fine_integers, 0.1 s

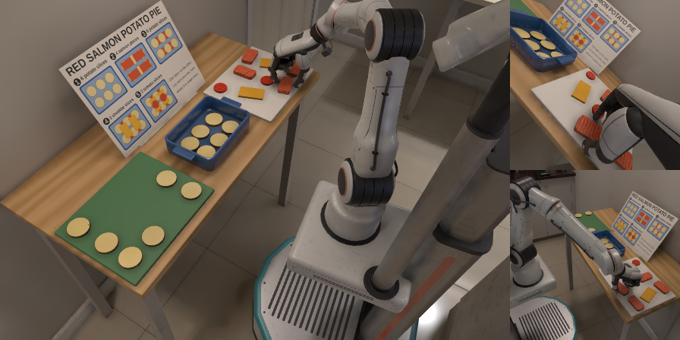R 410 -398 39, 1 0 -100, 99 13 1, 31, tips 21 30 177, 21 103 178, 9 62 105, -14 57 94, -30 56 85. Base. Camera 97 678 909, 23 -59 -77, -92 -39 3
40976,-39801,3902,20660,23530,132,3063,2126,3034,17661,2117,10293,17784,875,6159,10523,-1384,5699,9374,-2987,5578,8462,0,0,0

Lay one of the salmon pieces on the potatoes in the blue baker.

40977,-39775,3435,20660,23522,140,3015,2143,3066,17667,2082,10257,17780,860,6184,10561,-1389,5697,9383,-3026,5530,8521,-10,19,0
